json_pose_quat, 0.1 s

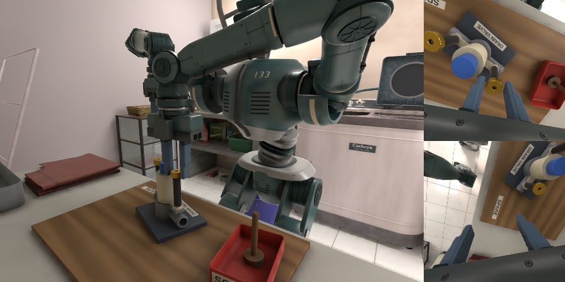R 344 -123 1027, 1 0 -100, 81 58 1, 70. L 434 59 952, 0 0 -100, -25 97 0, 32. Base. Camera 714 437 1125, -70 -68 -23, -70 72 0
{"right": {"position": [0.344, -0.123, 1.027], "rotation": [0.003, 0.457, 0.890, 0.002], "gripper": 0.070}, "left": {"position": [0.434, 0.059, 0.952], "rotation": [0.001, 0.125, -0.992, 0.001], "gripper": 0.032}, "base": [0.000, 0.000, 0.000]}

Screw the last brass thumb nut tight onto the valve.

{"left": {"rotation": [0.001, 0.124, -0.992, 0.002], "gripper": 0.000}}
